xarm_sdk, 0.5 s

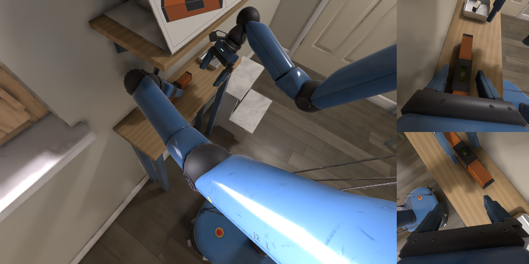R 551 -204 874, 17 47 -87, 94 -34 0, 94. L 627 -66 841, 10 -69 -72, -99 -14 -1, 64. Base. Camera 275 276 1394, 24 -42 -88, -76 -64 10
right.set_servo_cartesian([550.9, -203.7, 874.0, -180.0, -30.0, 70.1])
right.set_gripper_position(850)
left.set_servo_cartesian([627.4, -66.1, 840.9, -179.5, -43.8, -82.6])
left.set_gripper_position(581)
base.move(0.0, 0.0, 0.0)

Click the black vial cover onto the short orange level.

right.set_servo_cartesian([550.8, -203.6, 873.9, -180.0, -29.9, 70.1])
left.set_servo_cartesian([620.9, -64.3, 865.2, -180.1, -43.3, -81.2])
left.set_gripper_position(850)
base.move(0.1, -0.1, 0.0)
